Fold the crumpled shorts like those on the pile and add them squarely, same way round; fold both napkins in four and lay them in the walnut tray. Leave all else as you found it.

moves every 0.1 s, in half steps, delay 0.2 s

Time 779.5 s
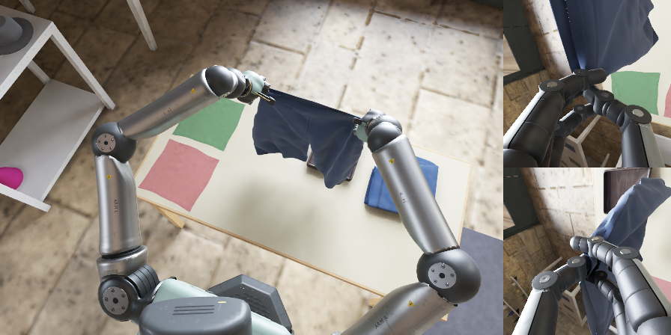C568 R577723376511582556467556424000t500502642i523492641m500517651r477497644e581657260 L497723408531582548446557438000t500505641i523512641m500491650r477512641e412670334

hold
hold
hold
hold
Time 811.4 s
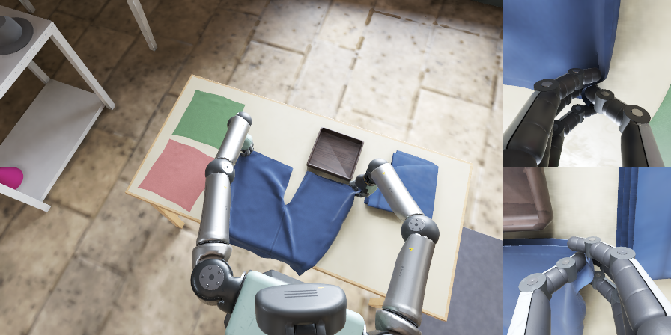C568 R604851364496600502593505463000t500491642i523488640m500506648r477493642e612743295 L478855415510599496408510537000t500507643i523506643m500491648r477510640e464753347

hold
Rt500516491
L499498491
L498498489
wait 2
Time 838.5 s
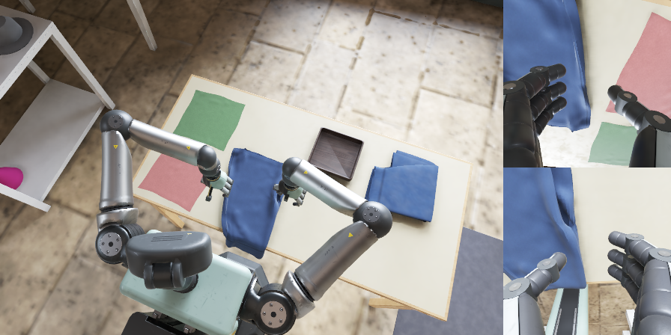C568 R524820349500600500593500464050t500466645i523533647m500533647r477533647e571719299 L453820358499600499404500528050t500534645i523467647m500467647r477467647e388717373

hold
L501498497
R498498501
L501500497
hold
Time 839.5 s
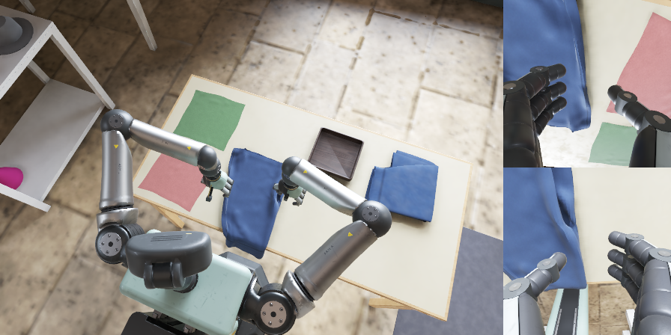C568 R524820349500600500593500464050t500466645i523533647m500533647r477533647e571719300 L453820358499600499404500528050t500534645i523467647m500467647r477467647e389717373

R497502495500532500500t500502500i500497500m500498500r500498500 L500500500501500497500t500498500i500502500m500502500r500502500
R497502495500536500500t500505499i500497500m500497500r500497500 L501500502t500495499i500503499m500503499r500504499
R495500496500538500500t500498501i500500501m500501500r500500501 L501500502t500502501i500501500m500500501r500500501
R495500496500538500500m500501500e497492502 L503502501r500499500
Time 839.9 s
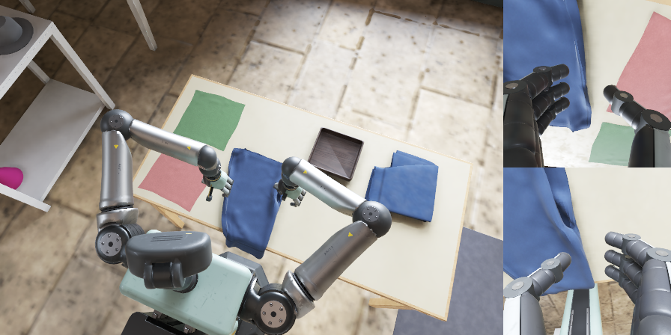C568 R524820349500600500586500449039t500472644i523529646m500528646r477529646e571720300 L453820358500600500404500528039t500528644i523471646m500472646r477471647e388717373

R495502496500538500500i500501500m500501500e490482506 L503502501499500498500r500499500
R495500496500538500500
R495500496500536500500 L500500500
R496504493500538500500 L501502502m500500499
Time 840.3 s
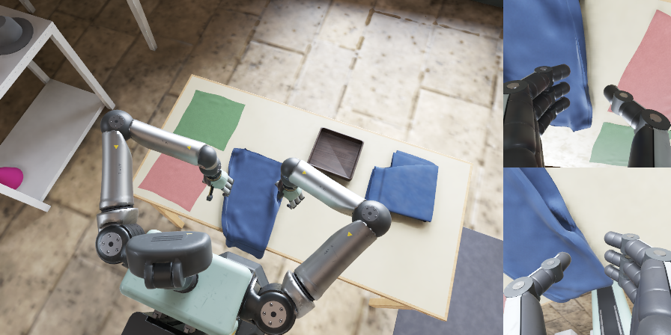C568 R523821348500600500568500427040t500471645i523529647m500529647r477529647e570719300 L454821359501600499404501528040t500530645i523472646m500471647r477471647e388718373

R497502495502538499500 L501502502
R497502495500536500500 L503502501501500497500
R494504494500538500500e498504504 L503502501
R494504494500538500500 L500502500
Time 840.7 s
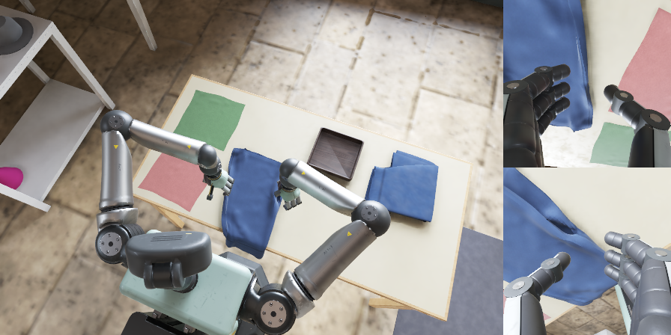C568 R522821348500600500544500410041t500470645i523529647m500529647r477529647e571721300 L454821360501600499404502528040t500530645i523472646m500472646r477471647e388718373

R495502496500538500500 L500502500
R497502495500538500500 L501504502
R495502496500536500500e501502502 L501504502499500498500
R495504496500536500500e494490506 L501502502
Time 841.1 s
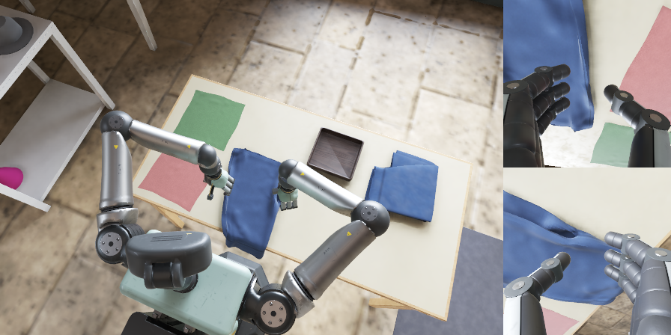C568 R521822347500600500516500401041t500470645i523529647m500529647r477529647e571722301 L455822360503600499404503528041t500530645i523472646m500472646r477471647e388719373

R495504496500536500500e495486503 L500502500
R495502496500538500500 L500504500502500499500
R495502496500538500500 L502502499
R497504495501538502500 L503502501499500498500
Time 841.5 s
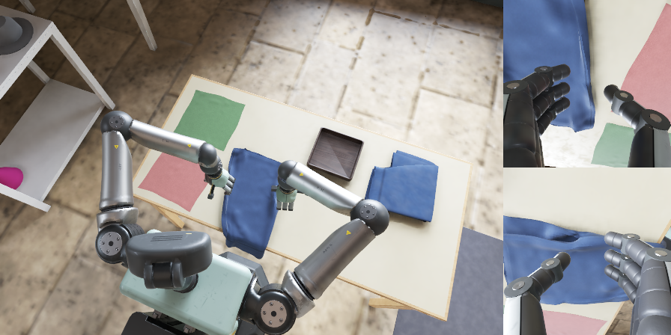C568 R521823347500600500488500401041t500470645i523529647m500529647r477529647e570721301 L455823361503600499404504528041t500530645i523472646m500471646r477471647e387720374

R497504495499538503500 L503504501
R497504495499536503500 L500504500501500497500
R495504496499538503500 L500502500
R494504494498538501500 L500502500
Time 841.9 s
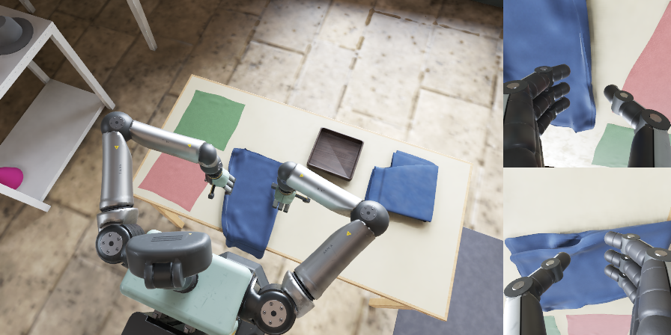C568 R520824346499600500459499409041t500470645i523529647m500529647r477529647e571723301 L456824362504600498404504528041t500530645i523472646m500471646r477471647e387721374

R495502496498536501500 L501502502499500498500
R495504496499536503500 L501504502
R495506496499538503500 L500504500
R495506496501538502500e502506499 L502504499
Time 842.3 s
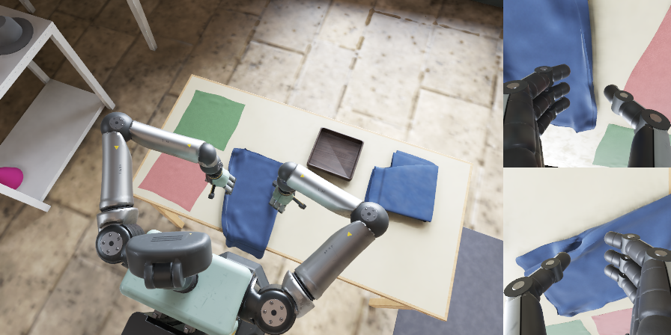C568 R519825345497600499435498424041t500470645i523529647m500529647r477529647e571726301 L456825362506600498404506528041t500530645i523472646m500471646r477471647e386722374

R497506495500538500500 L503504501501500497500
R494506494498538501500 L501504502
R492506495499538503500 L500506500
R495508496499538503500 L502508499499500498500
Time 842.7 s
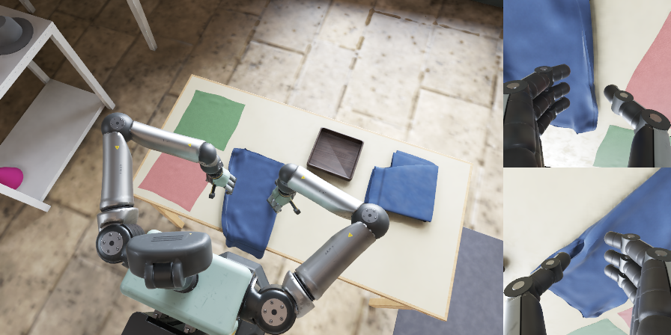C568 R518827345496600500416497446041t500470645i523529647m500529647r477529647e572727300 L457826363507600498404507528041t500530645i523472646m500471646r477471647e386723374

R497510495499536503500 L503508501
R494510494499536503500 L501508502e504504502
R492512495499538503500 L500510500e504502502
R492514495499538503500 L502512499501500497500e501506502
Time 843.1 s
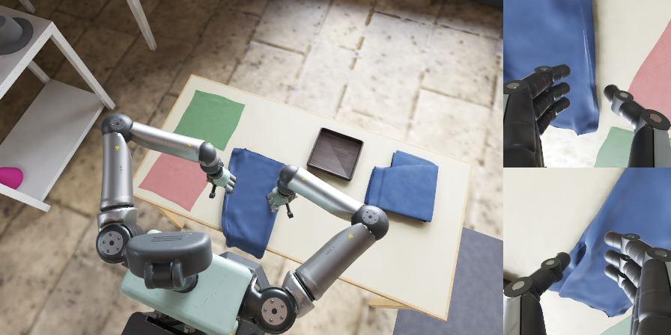C568 R517829344494600500404494472041t500470645i523529647m500529647r477529647e573731299 L457828363508600498404508528041t500530645i523472646m500471646r477471647e386724374

R494518494499538503500 L503516501
R492526495499536503500 L501528502500500496500
R491542496500534504500 L503546501
R491552496500532504500 L503558501498500497500
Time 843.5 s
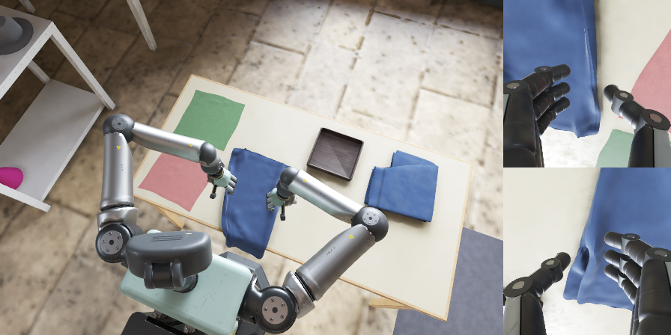C568 R516832344492600501400492501041t500470645i523529647m500529647r477529647e574734299 L458831364509600498404509528041t500530645i523472646m500471646r477471647e386725374

R492556495500530504500 L503564501500500496500
R492550495500524504500 L503558501500500496500
R493538497502518503500 L501544497e510526501
R496524498501510502500 L499526498
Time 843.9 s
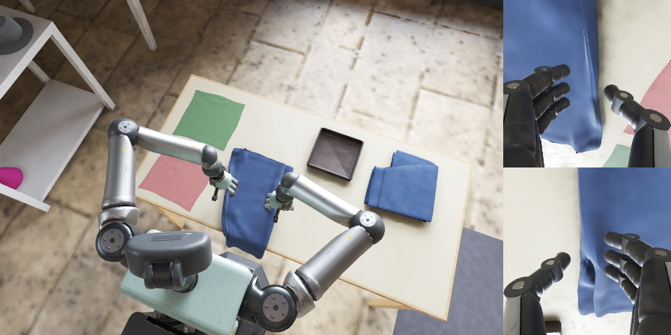C568 R514844343490599503404489526041t500470645i523529647m500529647r477529647e574743299 L458844364511599497405512528041t500530645i523472646m500471646r477471647e387734375

R498508497 L499508498
hold
hold
hold
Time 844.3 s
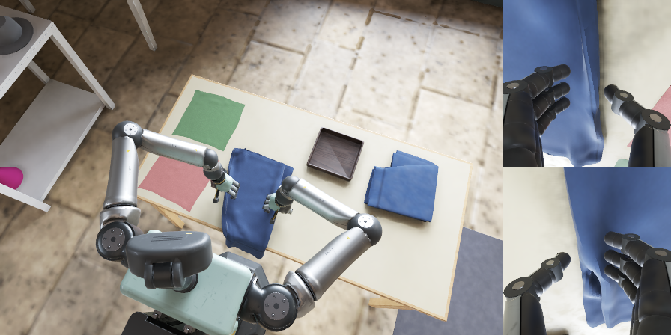C568 R513850343488599504407488534041t500470645i523529647m500529647r477529647e574747298 L459850364512599496405513528041t500530645i523472646m500471646r477471647e388738375

R499500498 L501500497
R499502498 L501502497
R499504498 L499504498
R499504498 L499504498
R499504498 L500502500
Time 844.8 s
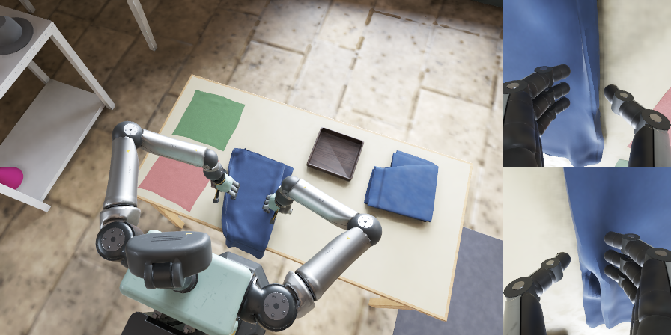C568 R513850343488599504407488534041t500470645i523529647m500529647r477529647e574747298 L459851364512599496405513528041t500530645i523472646m500471646r477471647e388738375

L502502499
R497502499 L501504497
R497504499 L499504498
R499504498 L499504498
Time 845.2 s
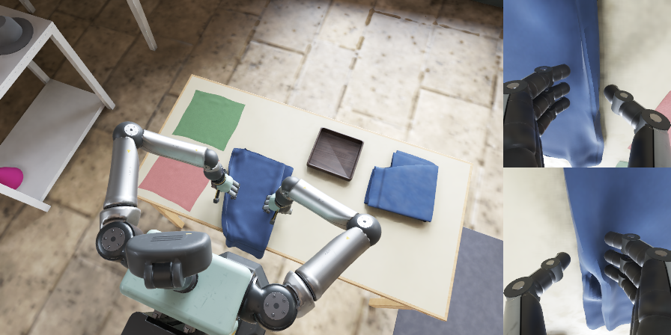C568 R513851343489599504407488534041t500470645i523529647m500529647r477529647e574748298 L459852364512599496405513528041t500530645i523472646m500471646r477471647e388739375

R499504498
R499504498 L501502497
R498504497 L501504497
R498504497 L499504498
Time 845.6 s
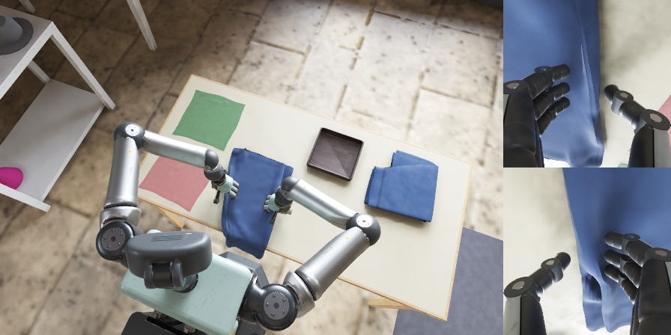C568 R513852343488599504407488534041t500470645i523529647m500529647r477529647e573749298 L459853364512599496405513528041t500530645i523472646m500471646r477471647e389740375

R499504498 L499504498
R497504499 L501504497
R497504499 L501504497
R499504498 L499504498
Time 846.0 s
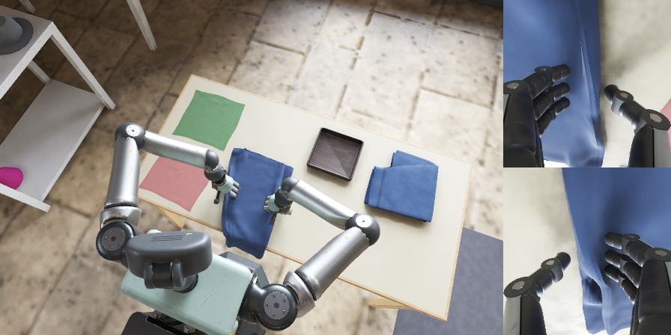C568 R513853343488599504407488534041t500470645i523529647m500529647r477529647e573750298 L459854364512599496405513528041t500530645i523472646m500471646r477471647e389741375

R499504498 L499504498
R499504498 L501502497
L501502497
R499502498 L501504497
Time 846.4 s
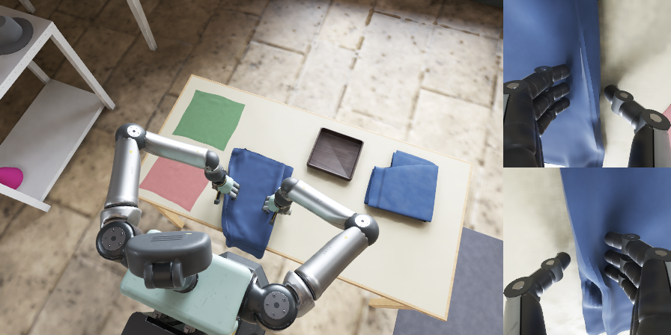C568 R512855343488599504407488534041t500470645i523529647m500529647r477529647e573750299 L459855364512599496405513528041t500530645i523472646m500471646r477471647e389741375

R499504498 L501504497
R499504498
hold
L499504498
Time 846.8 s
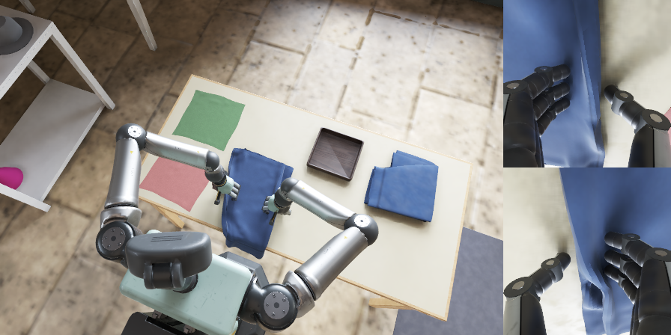C568 R512855343488599504407488534041t500470645i523529647m500529647r477529647e572751299 L459856364512599496405513528041t500530645i523472646m500472646r477471647e390742375

Rt500499500
hold
Rt500503500i500496500m500497500r500496500 L501504497t500497500i500503500m500503500r500503500
R497500499t500505500i500495500m500495500r500494500 L503502498t500495500i500504500m500504500r500505500
R496500500i500495500 L505502497i500504500m500504500
R496500500t500505500i500495500m500495500r500494500 L505502497t500495500i500504500m500504500r500505500
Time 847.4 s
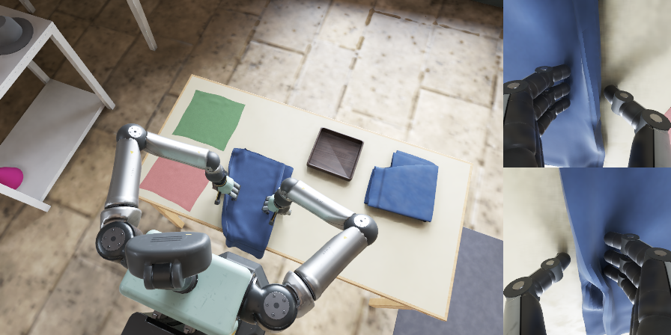C568 R512856343489599504407488534039t500471645i523527647m500527646r477527647e572751299 L459856364512599497405512528039t500530645i523473646m500473646r477473647e390742375

R494500499t500505500i500495500m500495500r500494500 L504502495t500495500i500504500m500504500r500505500
R494500499t500505500i500495500m500495500r500494499 L504500495i500504500m500504500r500505500
Rt500505500i500495500m500495500r500494499 L505502497t500496500i500504500m500504500r500505500
R497500499t500505500i500495500m500495500r500494499 L505502497t500496500i500504500m500504500r500505500
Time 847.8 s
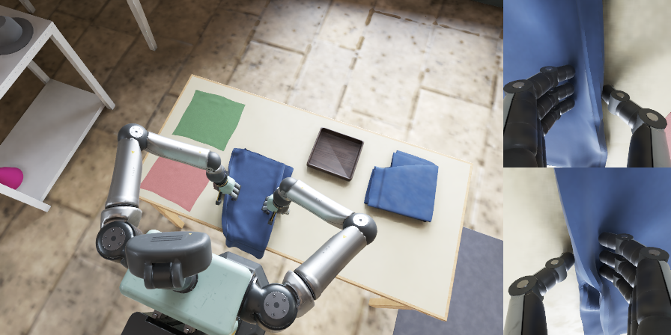C568 R511856344488599504407488534027t500477645i523521647m500522647r477521647e572751300 L460856364512599496405513528029t500524645i523478646m500478646r477479647e391742375

R496502500t500505500i500495500m500495500r500495500 L504502495t500496500i500504500m500504500r500505500
R494502501t500505500i500495500m500495500r500495500 L504502495t500496500i500504500m500504500r500505500
Rt500505500i500494500m500495500r500495500 L505502497t500496500i500504500m500504500r500505500
R496502500t500505500i500494500m500494500r500494500 L505502497t500496500i500504500m500504500r500505500
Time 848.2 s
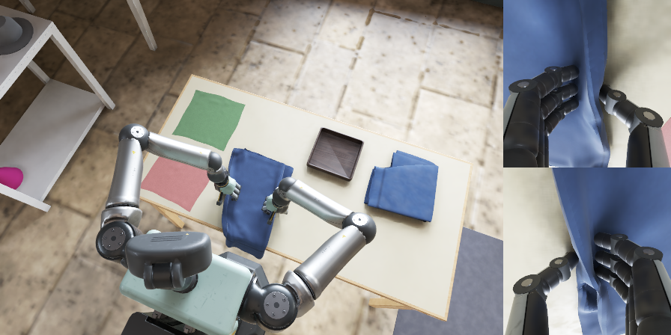C568 R510856344488599504407488534018t500481645i523516647m500517647r477516647e571752300 L461856363512599496405513528021t500520645i523482646m500482646r477484647e392742375

R494502499t500506500i500494500m500494500r500494500 Lt500496501i500504501m500504501r500505500
R494502499t500501499i500493499m500493499r500494499 L502502496t500496501i500504501m500504501r500505500
Rt500501499i500493499m500493499r500493499 L502502496t500495500i500504500m500505500r500506500
Ri500493499m500493499r500493499 L501504497t500494500i500506500m500506500r500506500
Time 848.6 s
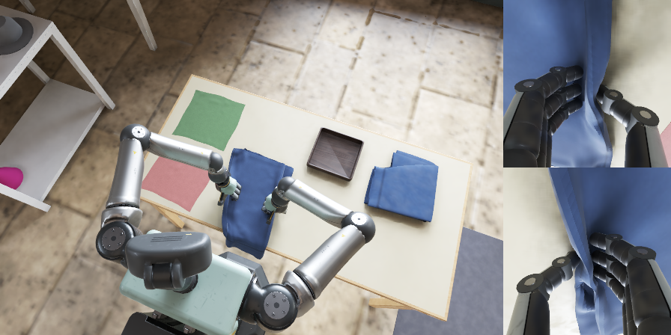C568 R509856344488599504407488534012t500483646i523512647m500513648r477512648e571752301 L463856363512599496405513528012t500517645i523487647m500487647r477489647e393743375

Ri500494499m500493499r500493499 Lt500494500i500506500m500506500r500506500
Ri500493499m500492499r500493499 Lt500496499m500506499r500507499
R502504499i500493499m500492499r500493499 L497504499t500499499i500507499m500507499r500508499
Rt500503499i500496499m500496498r500495499 L496504498500500500500i500508499m500508499
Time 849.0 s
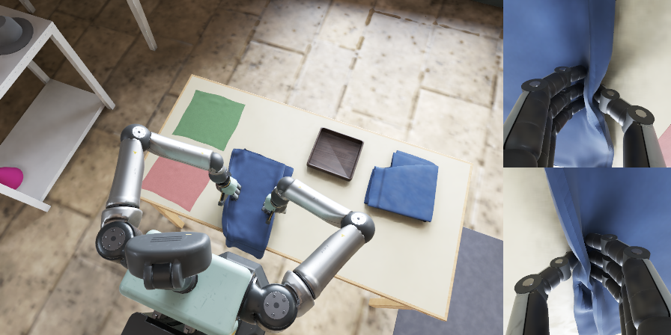C568 R509855345488599505407487534011t500481646i523507647m500509648r477507647e570752301 L463856363513599496405513528006t500514646i523491648m500490648r477493648e393743376

Rt500512496i500494497m500492496r500494497 Li500508499r500503499
Rt500522491i500489494m500487494r500490494 Lt500492497i500505498m500504498r500505498
Rt500527487i500486493m500484493r500486493 Lt500482493i500509495m500509495r500510495
R502504496m500485493r500488494 Lt500475488i500513493m500513493r500514493
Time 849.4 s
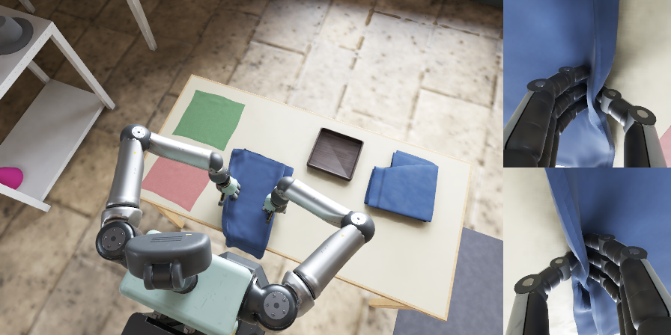C568 R509855345488599505407487534007t500482645i523505647m500507647r477504647e570752301 L464856363514599496405514528005t500516646i523494648m500494648r477496648e393743376

Rt500519490 Lt500474486i500515492m500515492r500514492
Rm500484493
Lt500477487r500511494
L493504500i500513494m500516493
Lr500510495
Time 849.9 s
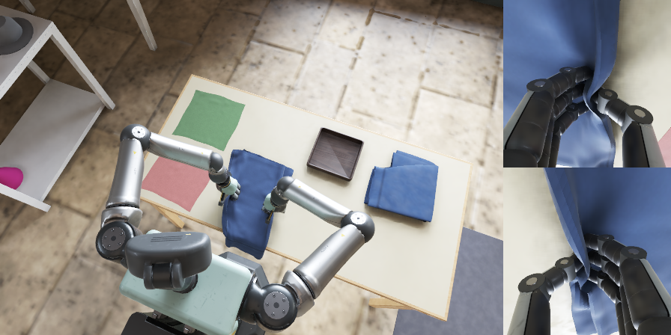C568 R508855345488599505407487534001t500488643i523504647m500507647r477500645e570752301 L464856363514599496405514528001t500511645i523496646m500492647r477501645e393743376

hold
R505498497 L494494499
R505486497 L494482499
R503470498500502500500i500488494 L496466498500502500500
R501452497501502502500 L498450497i500508496
R499442498501500502500 L499440498499502498500
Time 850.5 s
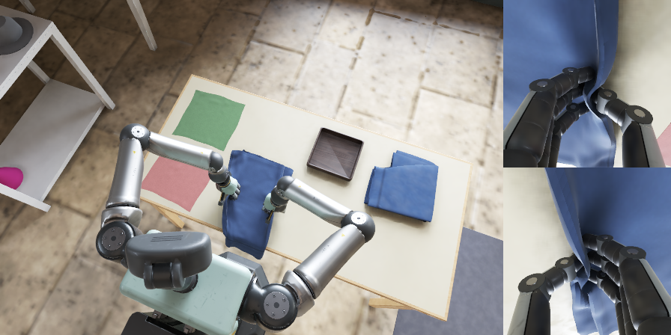C568 R508854345488599504407487534001t500489643i523502646m500507647r477500645e571751301 L464854363513599496405514528001t500510644i523500645m500492648r477503644e392742376

R502442499501500502500 L499440498
R502442499 L497440499500502500500r500506497e490458499
R500440500 L497440499500502500500
R500440500501500502500 L498440501m500518492
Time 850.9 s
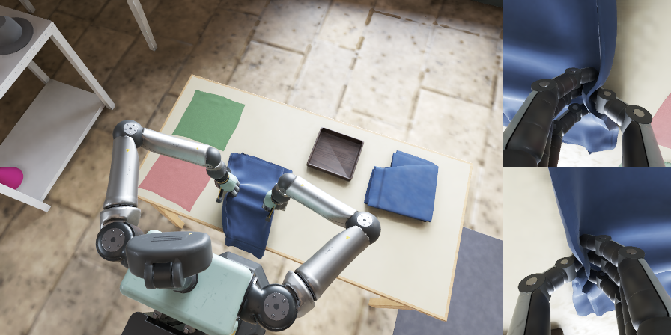C568 R508843345486599505407485534001t500489643i523500645m500507648r477499644e573746299 L464843362515599495406516529000t500509644i523502644m500491648r477505643e389736375

R499442498 L500440500
R501442497498500501500e503464498 L499440498500502500500
R500440500e498456501 L499440498
R499440498500500500500e499444498 L497442499499500498500e490466492
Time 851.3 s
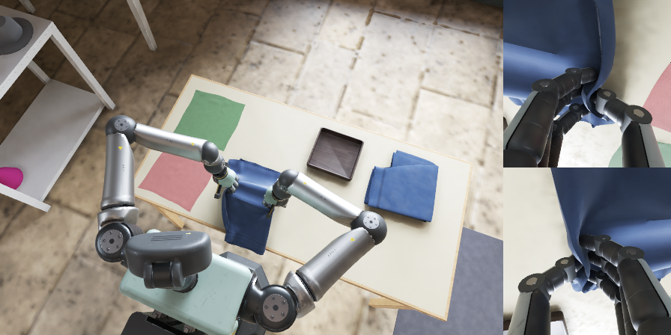C568 R508831345485599506408484534001t500489643i523500645m500507648r477499644e575739298 L464830363515599495406516530000t500509644i523503644m500491648r477506643e387727375

R499442498501500502500t500519490e499446494 L497440499499500498500
R499442498e500460493 L498440497
R501442497e500464493 L500442496500502500500
R500440500e498448492 L502440499
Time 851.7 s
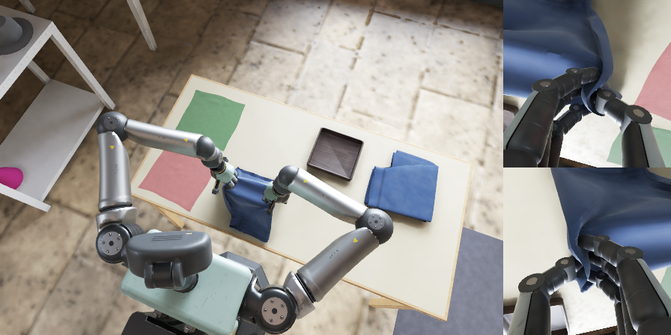C568 R508818346484599506408483534001t500489643i523498644m500507648r477498644e575728296 L464817363517598495406518530000t500509644i523504643m500490648r477506643e383720373

R499440498501500502500e495448489 L500442500
R499440498r500494497 L499442498499502498500
R499440498e495466491 L498442497
R499442498e491452489 L499442498
